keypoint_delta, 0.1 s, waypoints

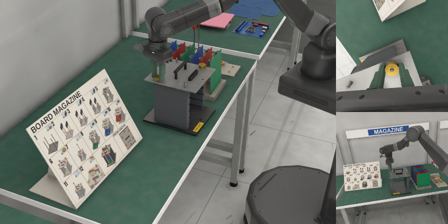R -36 892 1581, 0 100 0, -71 0 71, 29. Base. Camera 1906, 0 55 83, 100 0 0

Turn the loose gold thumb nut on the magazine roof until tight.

R500499500506500496492499503 B500500500
